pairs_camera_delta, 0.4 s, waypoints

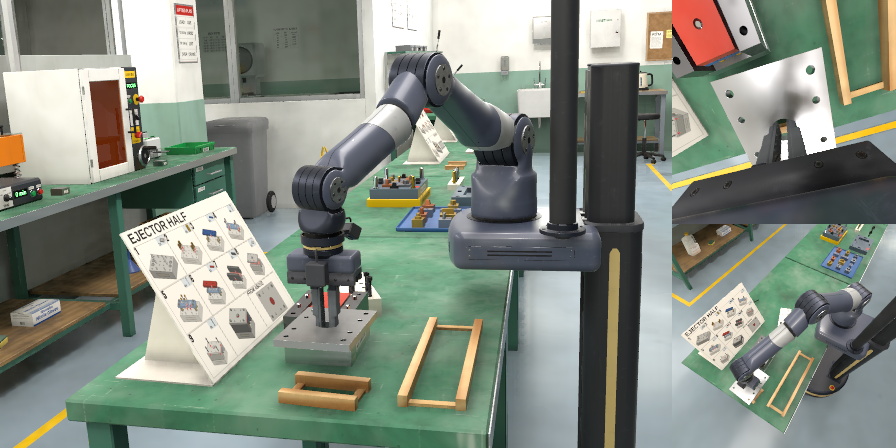R -14 162 1233, 5 97 22, 95 2 -30, 11. Base. Camera 531, -5 -98 -21

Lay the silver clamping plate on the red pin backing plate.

position x=+39 y=-38 z=+74 rotation rx=-0.2 ry=+1.4 rz=+0.5 grip=+11 | base forward=+0 left=+0 turn_left=+0.0
